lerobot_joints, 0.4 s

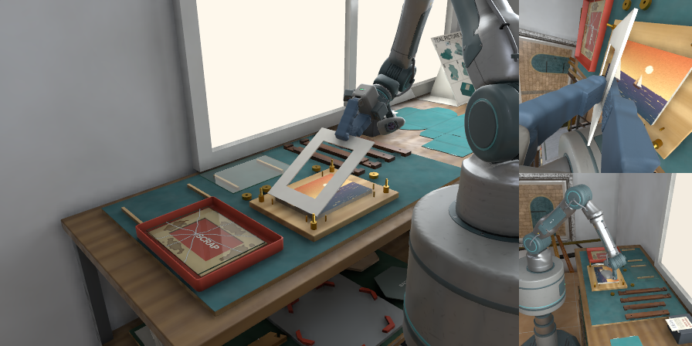R joints 20 39 112 48 75 115, 458 33 158, -18 83 -53, 11 -52 -85, 2. Torso joints 227. Base. Camera -416 672 557, 83 -39 -40, -45 -89 -6
{"j1.pos": 20.1, "j2.pos": 39.2, "j3.pos": 112.4, "j4.pos": 47.7, "j5.pos": 75.4, "j6.pos": 114.6, "grip.pos": 2, "t1.pos": 227.4, "forward.pos": 0.0, "left.pos": 0.0, "turn_left.pos": 0.0}

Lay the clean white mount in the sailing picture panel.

{"j1.pos": 20.1, "j2.pos": 40.4, "j3.pos": 112.7, "j4.pos": 48.3, "j5.pos": 74.4, "j6.pos": 113.8, "grip.pos": 0, "t1.pos": 227.4, "forward.pos": 0.0, "left.pos": 0.0, "turn_left.pos": 0.0}
